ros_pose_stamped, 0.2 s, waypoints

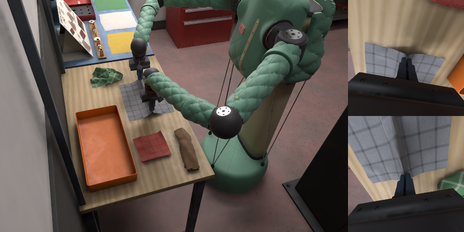R 674 -178 897, 0 0 -100, 100 1 0, 3. L 674 84 897, 0 0 -100, 100 1 0, 2. Base. Camera 967 1176 2011, -25 -65 -72, -95 31 5
right_pose: {position: {x: 0.6744, y: -0.1776, z: 0.8975}, orientation: {x: 0.705, y: 0.710, z: -0.001, w: 0.001}}
right_gripper: {position: 0.0025}
left_pose: {position: {x: 0.6742, y: 0.0835, z: 0.8972}, orientation: {x: 0.703, y: 0.711, z: -0.001, w: 0.001}}
left_gripper: {position: 0.0025}
base: {forward: 0.0000, left: 0.0000, turn_left: 0.000}

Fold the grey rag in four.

right_pose: {position: {x: 0.6855, y: -0.1760, z: 0.9275}, orientation: {x: 0.703, y: 0.711, z: 0.000, w: 0.000}}
right_gripper: {position: 0.0000}
left_pose: {position: {x: 0.6852, y: 0.0852, z: 0.9272}, orientation: {x: 0.702, y: 0.712, z: -0.005, w: -0.003}}
left_gripper: {position: 0.0001}
base: {forward: -0.0001, left: 0.0000, turn_left: 0.000}
